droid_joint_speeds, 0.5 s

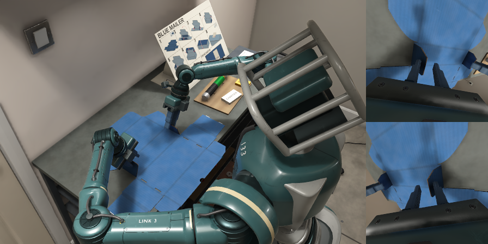R joints 81 42 -87 91 101 -68 44, 502 -120 61, 0 44 -90, 1 -90 -44, 32. L joints 83 40 -90 91 101 -66 48, 501 98 60, 1 -43 -90, 0 -90 43, 32. Torso joints 287. Base. Camera -71 588 979, 42 -57 -70, -80 -59 1

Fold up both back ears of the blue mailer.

[0.06, -0.33, -0.18, -0.10, -0.28, -0.11, 0.31, 0.71, 0.07, -0.35, -0.20, -0.14, -0.23, -0.12, 0.29, 0.71, -0.003, 0.000, 0.000, 0.000]
